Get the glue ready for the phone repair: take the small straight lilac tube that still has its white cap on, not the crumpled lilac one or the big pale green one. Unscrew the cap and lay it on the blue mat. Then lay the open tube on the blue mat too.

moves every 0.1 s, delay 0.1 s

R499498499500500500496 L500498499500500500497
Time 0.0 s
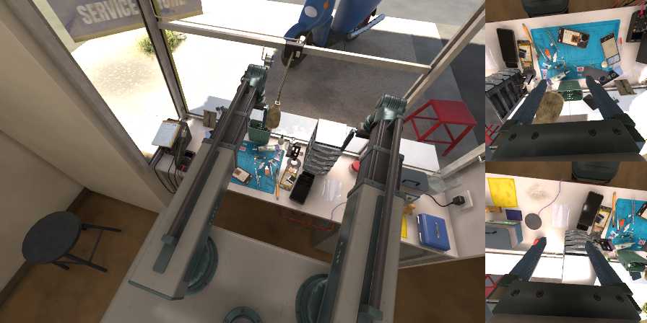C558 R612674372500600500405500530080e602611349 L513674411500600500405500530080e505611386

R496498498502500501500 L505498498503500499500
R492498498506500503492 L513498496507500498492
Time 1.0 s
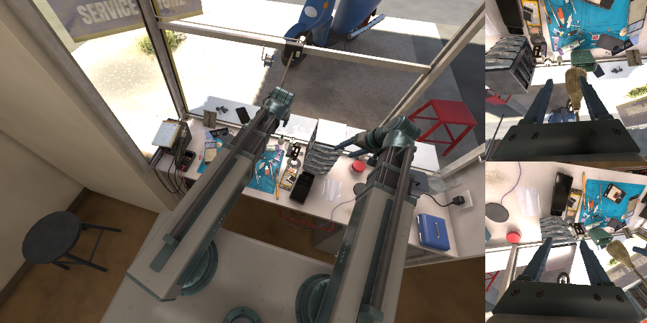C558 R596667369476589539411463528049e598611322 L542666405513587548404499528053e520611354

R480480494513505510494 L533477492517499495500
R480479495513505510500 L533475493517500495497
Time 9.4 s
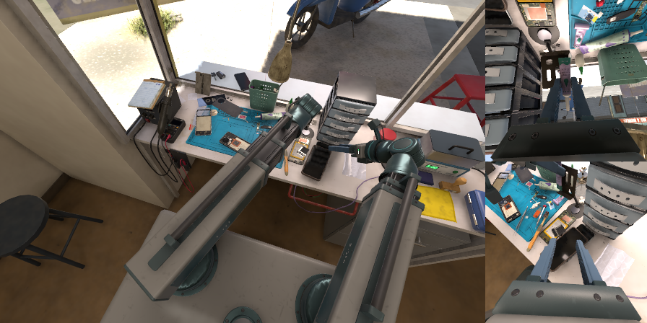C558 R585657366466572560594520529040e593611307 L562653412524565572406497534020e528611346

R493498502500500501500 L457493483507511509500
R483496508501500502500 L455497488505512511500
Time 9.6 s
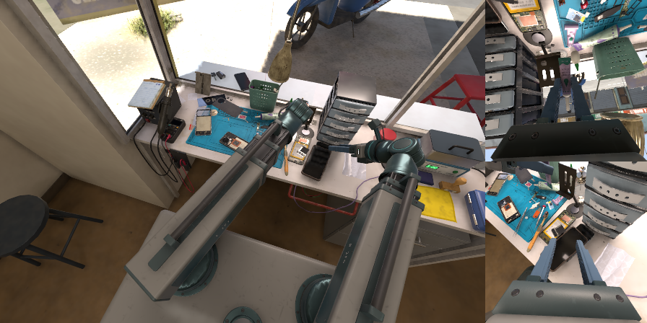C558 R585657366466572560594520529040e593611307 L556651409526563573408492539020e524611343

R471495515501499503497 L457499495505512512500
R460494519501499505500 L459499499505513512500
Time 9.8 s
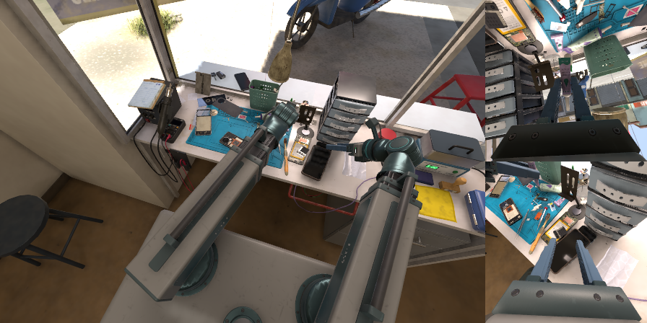C558 R582656368465571561593522529040e591611308 L546651407527562573413483547020e514611340

R454493521501500505500 L461499504505513512500
R451492520502500506500 L463499510505512512500
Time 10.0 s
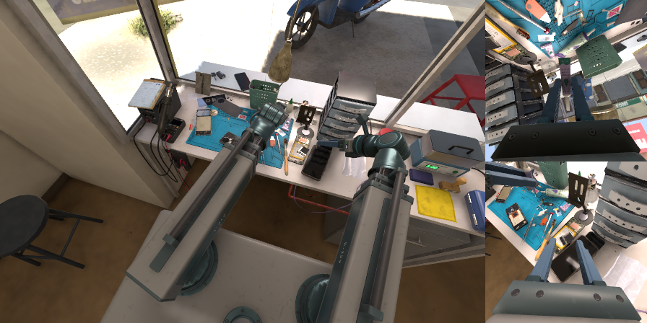C558 R571655374461569561592526530040e582611314 L534650407529562573422471556020e502611339

R451491517502499506500 L464499514505512512500
R451491515502499506500 L462498514506513512500
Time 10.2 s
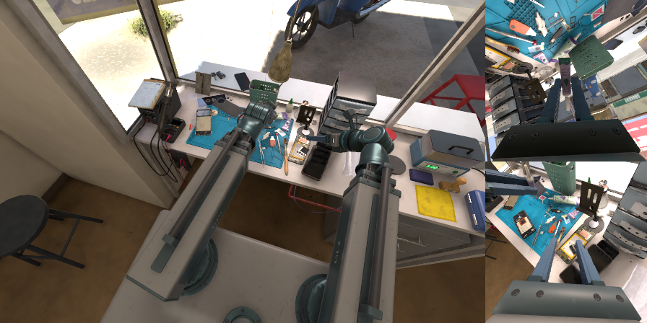C558 R560654378458567561591529530037e576611316 L526651410531562572431462562020e495611342

R450491514502499506496 L460498512506513512500
R449491512502499506500 L458499510506512512500
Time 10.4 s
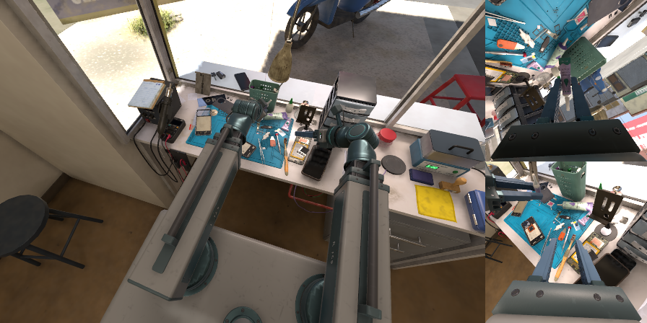C558 R549652381455565562589532531033e569611319 L518650413532562572441454566020e488611344

R450491511502499506500 L458499508506512512500
R451490513502500506500 L458499506506513512500
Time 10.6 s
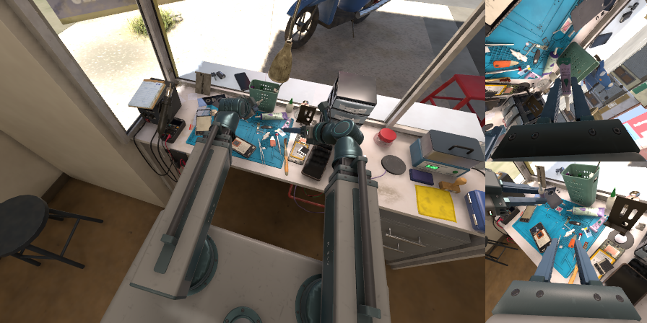C558 R538651384452562562588536532033e562611321 L508650415533562571452446569020e480611346

R452490515502500506497 L458499503506513512500
R452490516502499506500 L458498501506512512500
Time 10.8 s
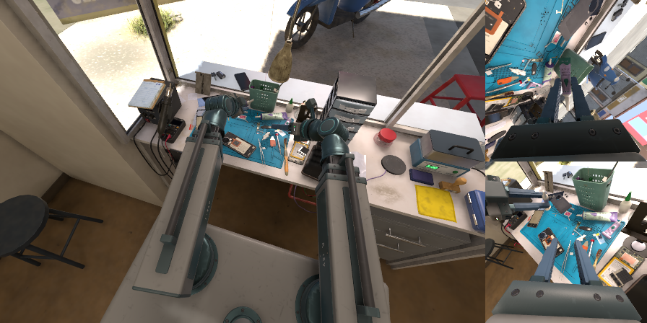C558 R527649387450559563586539532030e555611323 L499650416535562570464440571020e472611347

R451490517502499506500 L459498499507512512500
R452490516502499506500 L461499497507512512500
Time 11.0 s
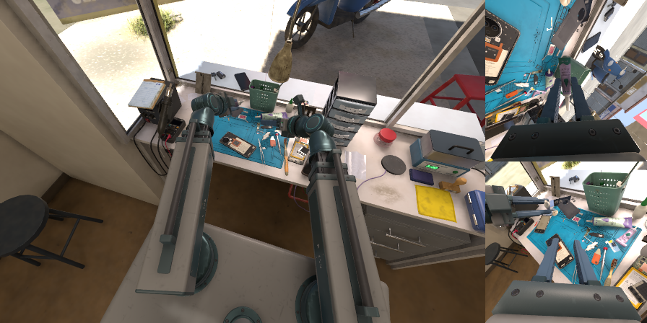C558 R516647391447557563584543533030e548611327 L490650417536562570476433571020e465611347

R452490516502499506500 L463499496506512512500
R452489517502499506500 L466499497506511511500
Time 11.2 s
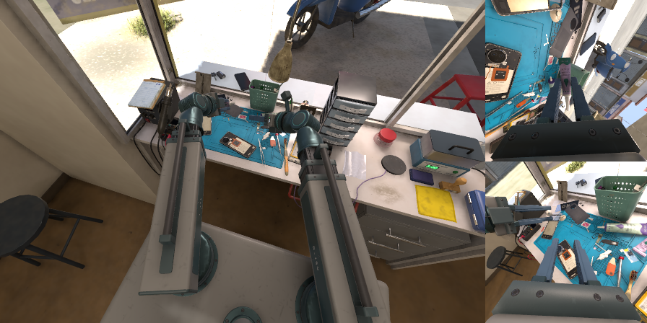C558 R505645395444553563582546534030e541611331 L481650416537561570489428569020e458611347

R455489516502499505496 L472498500505510509500
R460491514501499505500 L479499502504508507500
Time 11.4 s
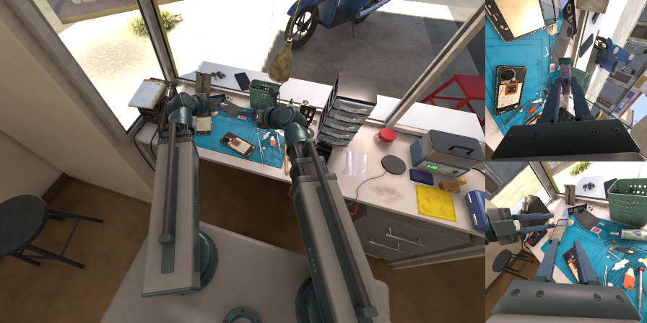C558 R494643399442550564580549535030e533611335 L474650416538561569500425566020e452611347

R467492511501500504500 L486499503503505505500
R475493508501500503500
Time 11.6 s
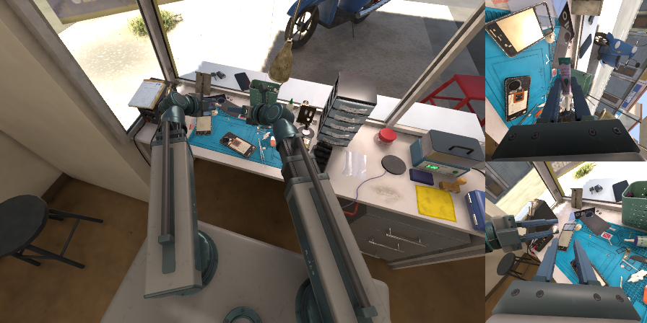C558 R488642401440549563579551535030e531611336 L470650416539561569506424564020e451611348

R485495504
hold
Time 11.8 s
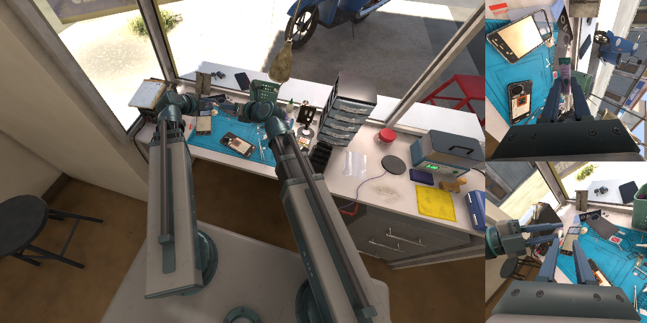C558 R481641403439547564577552536026e525611339 L469650417539561569509423563020e449611349

R500497499
R501497499500500501500
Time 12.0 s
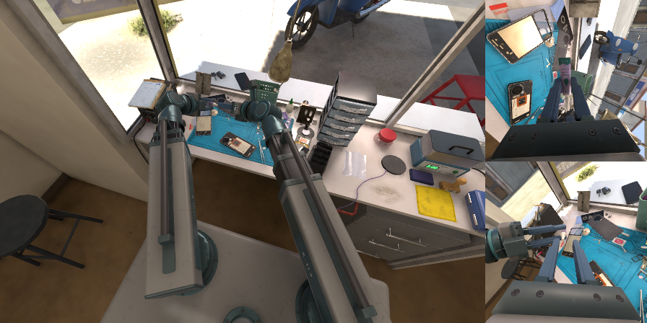C558 R480641404439547564577552536026e525611339 L469650417539561569509423563020e449611349

hold
hold
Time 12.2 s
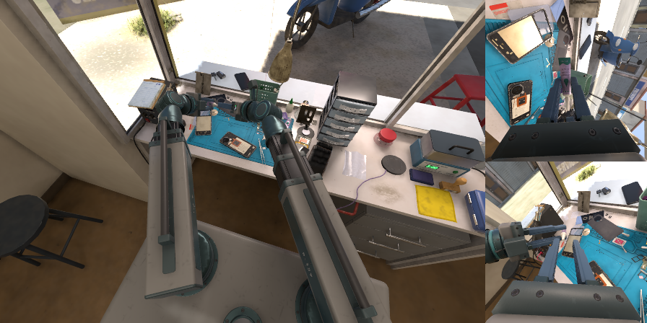C558 R480640404438546564577553536026e525611339 L469650417539561569509423563020e449611349

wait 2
R501499499
R502499499 L501498498
hold
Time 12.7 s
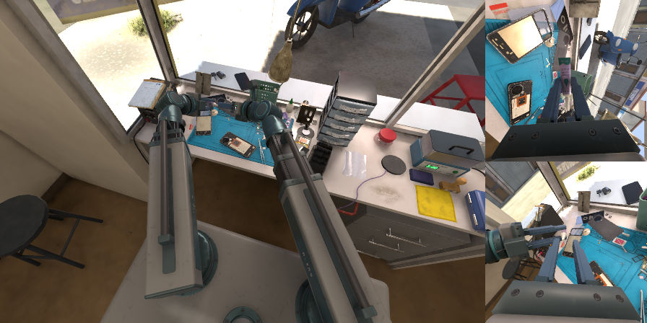C558 R480641404438546564577553536026e525611339 L469650417539561569509423563020e450611348

L501499499
R500498499
